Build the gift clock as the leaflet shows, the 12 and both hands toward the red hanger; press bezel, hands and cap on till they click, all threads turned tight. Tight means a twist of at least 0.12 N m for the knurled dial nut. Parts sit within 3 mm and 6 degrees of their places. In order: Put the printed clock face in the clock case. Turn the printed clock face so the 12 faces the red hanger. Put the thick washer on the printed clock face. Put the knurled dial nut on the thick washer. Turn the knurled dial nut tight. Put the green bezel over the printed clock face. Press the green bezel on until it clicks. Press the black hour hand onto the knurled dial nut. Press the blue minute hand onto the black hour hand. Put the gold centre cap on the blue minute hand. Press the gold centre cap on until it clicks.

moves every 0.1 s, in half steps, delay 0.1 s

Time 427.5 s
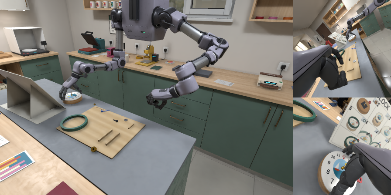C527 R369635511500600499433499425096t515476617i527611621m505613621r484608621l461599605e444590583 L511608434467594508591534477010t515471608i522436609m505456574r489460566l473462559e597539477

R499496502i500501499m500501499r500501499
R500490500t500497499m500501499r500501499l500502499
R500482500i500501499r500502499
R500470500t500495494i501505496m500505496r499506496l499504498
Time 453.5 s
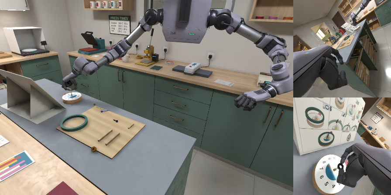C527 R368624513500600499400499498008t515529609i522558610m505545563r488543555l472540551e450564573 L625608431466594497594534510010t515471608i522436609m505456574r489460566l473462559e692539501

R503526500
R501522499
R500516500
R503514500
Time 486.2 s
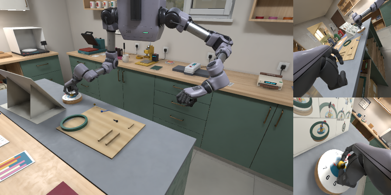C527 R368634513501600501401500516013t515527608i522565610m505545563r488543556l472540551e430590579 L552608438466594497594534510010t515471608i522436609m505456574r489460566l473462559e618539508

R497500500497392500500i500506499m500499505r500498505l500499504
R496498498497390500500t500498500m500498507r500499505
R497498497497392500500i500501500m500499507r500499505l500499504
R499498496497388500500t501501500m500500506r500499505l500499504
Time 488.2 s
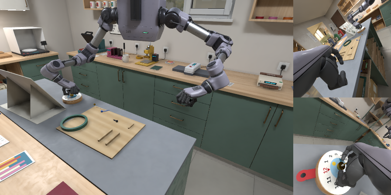C527 R369633511501600500598499519017t516524608i523569610m505543574r489540566l473537559e386575570 L552608438466594497594534510010t515471608i522436609m505456574r489460566l473462559e618539508

R500500500501502502500t500503500i500497500
R500500500501506502500t500504500i500495500
R500500500500510500500
R497500500500522500500t500503500i500495500
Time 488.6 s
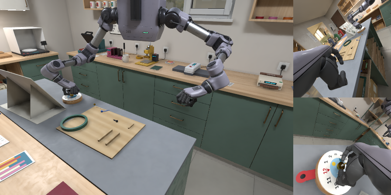C527 R369633511500600501598500517014t516526608i523567610m505543574r489540566l473537559e387575570 L552608438466594497594534510010t515471608i522436609m505456574r489460566l473462559e618539508

R497502500498556501500t500500499i500498499
R498502501498590501500t501508497i499491495m500500498r500500498l500501498
R497502503500602500500t503518492i499483489m500500497r500500497l500500497
R497500503499610498500t504525488i498478485m500500497
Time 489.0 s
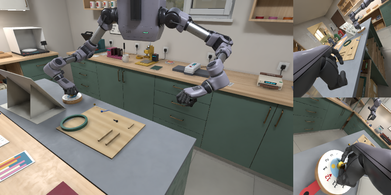C527 R369634511499600501595501467010t515528607i522562608m505543573r489540565l473538558e382570582 L552608438466594497594534510010t515471608i522436609m505456574r489460566l473462559e618539508

R497500503497610500500t504523489i498479487m500500497r500500497l500500498
R498502504497606500500t504525488i498477486m500500497r500500497l500500498
R498502504497602500500t505523489i498478487m500500497l500500498
R500502503497596500500t505521490i498480488m500500497r500500497l500500498
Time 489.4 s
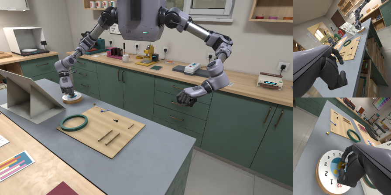C527 R368634511500600502541501409009t513529608i522563609m505543569r489540561l473538555e378558602 L552608438466594497594534510010t515471608i522436609m505456574r489460566l473462559e618539508

R500502503498592501500t505519491i498481489m500500497l500501498
R500502503498598501500t505517492i499483490m500500497r500501497l500501498
R501502504498600501500t505516493i499485491m500500497l500501498
R503502503500604503500t505514494i499486492m500500497r500501498l500501498
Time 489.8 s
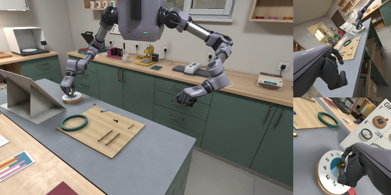C527 R367633512501600501470501405009t513529608i522562610m505543566r488541558l473538553e393565611 L552608438466594497594534510010t515471608i522436609m505456574r489460566l473462559e618539508

R503502503500610503500m500501498r500501498
R504502502500610503500t504513494i499487493r500501499l500501499
R504502502501608502500m500501499r500501499l500501499
R504502502501610502500
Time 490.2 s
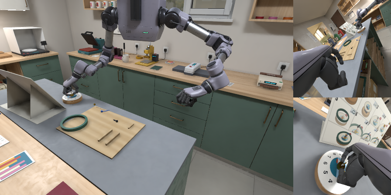C527 R368634512501600499410500456009t515529608i522562610m505544563r488542556l472540551e418581602 L552608438466594497594534510010t515471608i522436609m505456574r489460566l473462559e618539508

R506502500501610502500t503513495r500501500
R504502499503610500500
R506502498503606500500
R506502498503606500500
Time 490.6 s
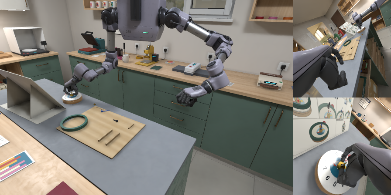C527 R368634513501600499404501527010t515529608i522562609m505545563r488543556l472540551e430590580 L552608438466594497594534510010t515471608i522436609m505456574r489460566l473462559e618539508

R505502496503584500500
R503502497503542500500
hold
hold
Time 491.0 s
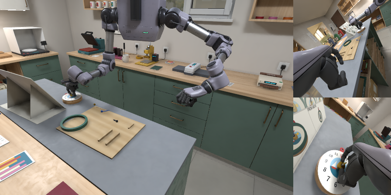C527 R369634512499600500434500575010t515529608i522562610m505545563r488543556l472540551e427590564 L552608438466594497594534510010t515471608i522436609m505456574r489460566l473462559e618539508

hold
R500502500500496500500t502507498i500493497
R500502500500486500500t499500500i500499500
R500502500500450500500t500499500i500501500
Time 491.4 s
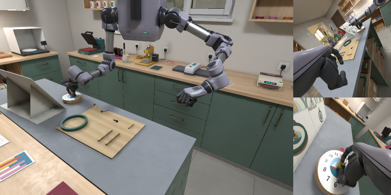C527 R369634512500600500433500574010t515529608i522562610m505545563r488543556l472540551e427590564 L552608438466594497594534510010t515471608i522436609m505456574r489460566l473462559e618539508

R500502500502412499500
R500500503500394500500t500499500i500501500
R497498500498390501500t500498500i500501500
R496500498500392500500t500495500i500504500
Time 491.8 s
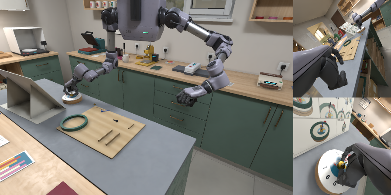C527 R369634513500600500401500517012t515527608i522565610m505545563r488543556l472540551e430590579 L552608438466594497594534510010t515471608i522436609m505456574r489460566l473462559e618539508

R497500497500390500500i500504499
R499498498497390500500t500498500i500504499m500500502r500499501l500499501
R499498498497390500500i500502500m500499506r500499505l500499504
R499498498499390498500r500497507l501497505
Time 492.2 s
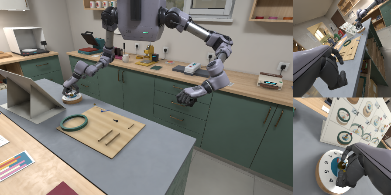C527 R368634512500600501421501439018t515523608i523569609m505545564r488543556l472540551e420582601 L552608438466594497594534510010t515471608i522436609m505456574r489460566l473462559e618539508

R499498496499390498500t501501500m500500506r500498507l501498506
R499498496497394497500m500500506r500499505l500499505
R500498497497398497500m500500505r500500503
R499498498499402498500r500500502
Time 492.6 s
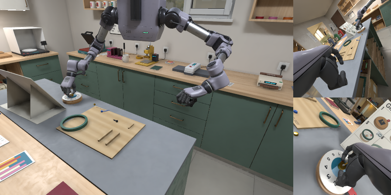C527 R368634511500600501481501402017t515524608i523569610m505544571r489540564l473537557e394566611 L552608438466594497594534510010t515471608i522436609m505456574r489460566l473462559e618539508

R500498497500404497500l500500501
R500498497500402497500m500500501
R502496496500394497500
R505496496500390497500
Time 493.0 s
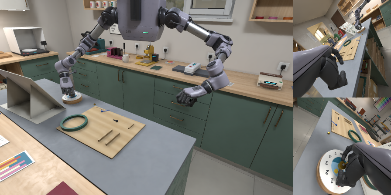C527 R368634511499600501552501414017t516524608i523569610m505544574r489540566l473538559e378558602 L552608438466594497594534510010t515471608i522436609m505456574r489460566l473462559e618539508

R505498496500392497500
R504498499502390499500
R504498499502388499500
R504498499502414499500
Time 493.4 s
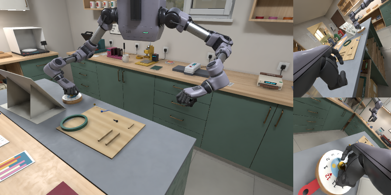C527 R369634511499600499600501491017t516524608i523569610m505544574r489540566l473537559e382570581 L552608438466594497594534510010t515471608i522436609m505456574r489460566l473462559e618539508

R503498500504460499500
hold
R500498500501498502500
hold
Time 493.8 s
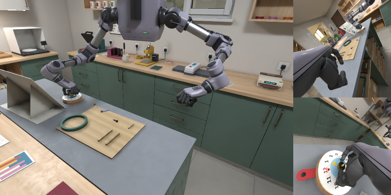C527 R369634511500600500598500519017t516524608i523569610m505544574r489540566l473537559e387575570 L552608438466594497594534510010t515471608i522436609m505456574r489460566l473462559e618539508

R500500500
Rt500503500i500496500
R500500500500502500500t500504500i500495500
R500500500500508500500i500495500
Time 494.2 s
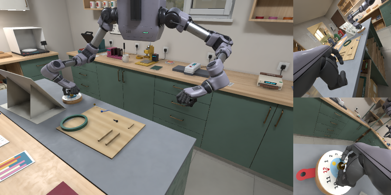C527 R369634511500600500598500519015t516525608i523567610m505544574r489540566l473537559e387575570 L552608438466594497594534510010t515471608i522436609m505456574r489460566l473462559e618539508

R498500501500514500500t500498500i500495500
R498502501500538500500t500501499i500497498
R497502500500574500500t501510496i499491494m500500497r500500498l500500498
R496502501500598500500t503520491i499484489r500500497
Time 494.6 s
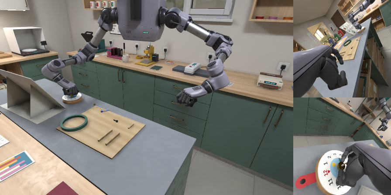C527 R369634511499600500600501497012t515526608i522562609m505544574r489540566l473537559e385573574 L552608438466594497594534510010t515471608i522436609m505456574r489460566l473462559e618539508

R496500501499608498500t504525488i499479486m500500497l500500497
R497500503497610500500t504523489i498479487m500500497r500500497
R497502503498610501500t504525488i498478486m500500497r500500497l500500498
R498502504497604500500t504523489i498478487m500500497l500500498
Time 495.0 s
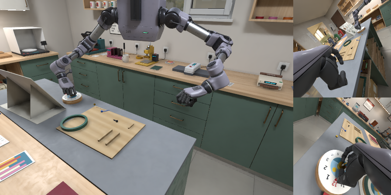C527 R368634511499600502566502425009t514529608i522562609m505544570r489540562l473537556e378561595 L552608438466594497594534510010t515471608i522436609m505456574r489460566l473462559e618539508

R498502504497598500500t505522490i499480488m500500497r500500497l500500498
R500502503497596500500t505519491i498481489m500500497l500500498
R501502504498596501500t505518492i499483490m500500497r500501497l500501498
R503502503498598501500t505516493i499484492m500500497l500501498
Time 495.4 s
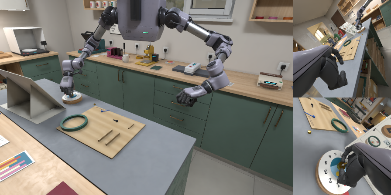C527 R368634511501600501507501400009t514529608i522562609m505544567r489540559l473538554e386560609 L552608438466594497594534510010t515471608i522436609m505456574r489460566l473462559e618539508

R503502503498600501500t504515493i499485492r500501498l500501498
R503502503500606503500t504514494i499486493m500501498r500501498
R503502503501608502500t504513494i499487493r500501499l500501499
R504502502501610502500m500501499r500502499
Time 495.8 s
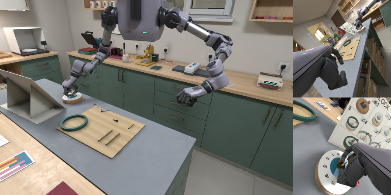C527 R368634512501600500428500431009t514529608i522562610m505544563r488542556l473539552e410576608 L552608438466594497594534510010t515471608i522436609m505456574r489460566l473462559e618539508

R504502502501610502500t503512495i499488494l500501499
R506502500501608502500l500501499
R504502499503608500500
R506502498503608500500
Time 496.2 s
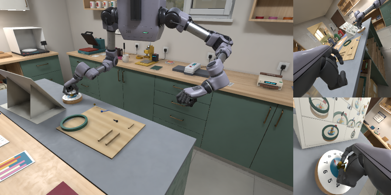C527 R368634513500600499400500495010t515529608i522562610m505545563r488543556l472540551e428588589 L552608438466594497594534510010t515471608i522436609m505456574r489460566l473462559e618539508

R506502498503608500500
R506502498502602499500
R505502496503564500500
R503502497503522500500
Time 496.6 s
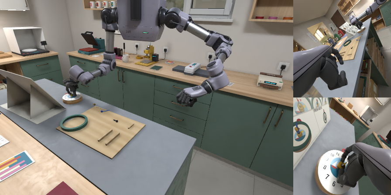C527 R369634513500600499431501572010t515529608i522562610m505545563r488543556l472540550e428590567 L552608438466594497594534510010t515471608i522436609m505456574r489460566l473462559e618539508

hold
hold
R502502499500496500500t501506498i499494497
R502502499500486500500t499500500i500499500
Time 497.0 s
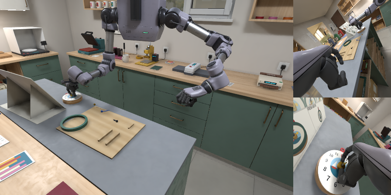C527 R369634513500600500434500575010t515529608i522562610m505545563r488543556l472540550e427590564 L552608438466594497594534510010t515471608i522436609m505456574r489460566l473462559e618539508

R499502498499450498500t500499500i500501500
R499502498499410498500
R498500501500394500500t500498500i500501500
R498498501500392500500t500498500i500501500
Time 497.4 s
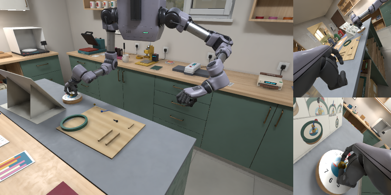C527 R369634512501600500411501546012t515528608i522564610m505545563r488543556l472540550e430590573 L552608438466594497594534510010t515471608i522436609m505456574r489460566l473462559e618539508

R497498500498390501500t500495501i501504500
R499500498498390501500t500496500i500505499
R497498497497390500500t500498500m500499503r500499502l500499502
R497498497497392500500m500499507r500497506l501498505
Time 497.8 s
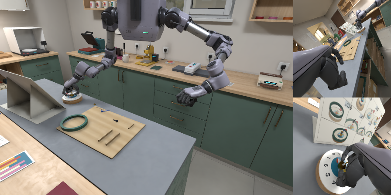C527 R368634512500600501410501455018t515523609i523568610m505545563r488543556l472540550e425585595 L552608438466594497594534510010t515471608i522436609m505456574r489460566l473462559e618539508

R499498498499392498500t501501500m500498507r500497506l501498507
R500498497499392498500m500499507r500498507
R499498496497394497500i500499500m500500505r500499505l500500504
R497498497497398497500l500500502
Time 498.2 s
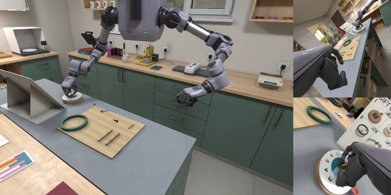C527 R368634511499600501471501404017t516524608i523569609m505543571r489540563l473538557e401571610 L552608438466594497594534510010t515471608i522436609m505456574r489460566l473462559e618539508

R499498498499400498500r500500502l500500502
R500498497502406499500m500500501
R502498496500400497500
R502496496500396497500
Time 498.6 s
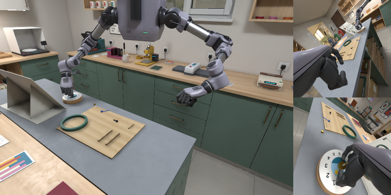C527 R368634511499600501544502410017t516524608i523569609m505543574r489540566l473538560e381558605 L552608438466594497594534510010t515471608i522436609m505456574r489460566l473462559e618539508

R503496497500392497500
R506498498500390497500
R504498499500388497500
R503498500502388499500
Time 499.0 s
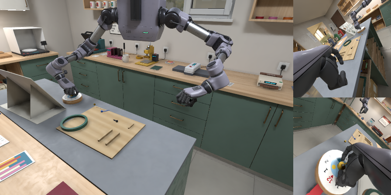C527 R369634511499600499592501460017t516524608i523569609m505543574r489540566l473538560e380566587 L552608438466594497594534510010t515471608i522436609m505456574r489460566l473462559e618539508

R502498499503414500500
R503498497504460499500
hold
hold
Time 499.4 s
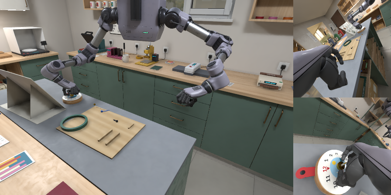C527 R370634511501600500598500519017t516524608i523569609m505543574r489540566l473538560e387575570 L552608438466594497594534510010t515471608i522436609m505456574r489460566l473462559e618539508

hold
hold
hold
R498500501
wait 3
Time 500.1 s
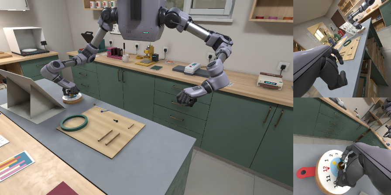C527 R369634511500600500598500519017t516524608i523569609m505543574r489540566l473538560e387575569 L552608438466594497594534510010t515471608i522436609m505456574r489460566l473462559e618539508

Rt500503500i500497500
R500500500498504501500t500505500i500496500
R500500500498510501500i500496500
R497500500500522500500i500496500
R497500500500556500500t500498499i500500501
R497502500500590500500t501504498i500495498m500500499r500500499l500500499
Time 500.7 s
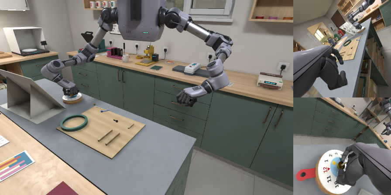C527 R369634511500600500599500513011t515528609i522565609m505543574r489540566l473538560e386574572 L552608438466594497594534510010t515471608i522436609m505456574r489460566l473462559e618539508

R497500503500604500500t502514494i499486492m500500497r500500497l500500497
R497500500499608498500t503524488i498478485
R497500503497608500500t503523489i498479486m500500497r500500497
R497500503498606501500t504524489i498478487m500500497r500500497l500500498
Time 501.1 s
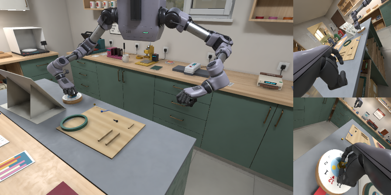C527 R368634511500600502580501440008t514530607i522562608m505543572r489540564l473538557e379563592 L552608438466594497594534510010t515471608i522436609m505456574r489460566l473462559e618539508

R498500501497600500500t505522489i498479487m500500497l500500498
R498500501496596501500t506520490i499480488m500500497r500500497l500500498
R500502503498596501500t506518491i499482489m500500497r500501497l500500498
R503502503498598501500t506516493i499484491m500500497l500501498
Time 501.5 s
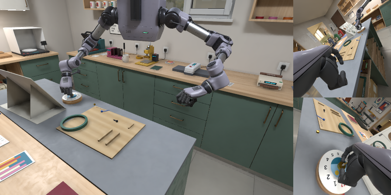C527 R368634511500600501516501401007t513530608i522562609m505543568r489540560l473538555e383559608 L552608438466594497594534510010t515471608i522436609m505456574r489460566l473462559e618539508

R503502503498602501500t505514494i499486492m500500497r500501498l500501498
R503502503498604501500t505512495i499487493m500500497r500501498l500501498
R503502503500608503500t504511495i499488493m500501498l500501498
R504502502501610502500t504510496m500501498r500501499
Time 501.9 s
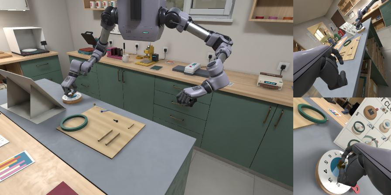C527 R368634512501600500444501417008t514530608i522562610m505543565r488541557l473539553e406573609 L552608438466594497594534510010t515471608i522436609m505456574r489460566l473462559e618539508

R504502502501608502500i499489494m500501499r500501499l500501499
R504502502501608502500m500501499
R506502500501606502500t503510496
R504502499503608500500
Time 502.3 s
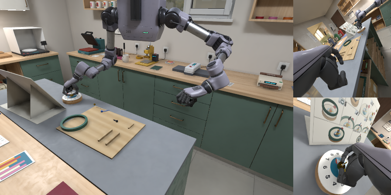C527 R368634512501600499401501486009t515530608i522562609m505545563r488543556l472540551e427587591 L552608438466594497594534510010t515471608i522436609m505456574r489460566l473462559e618539508

R506502498503608500500
R506502498503606500500
R506500498503584500500
R504500499503540500500
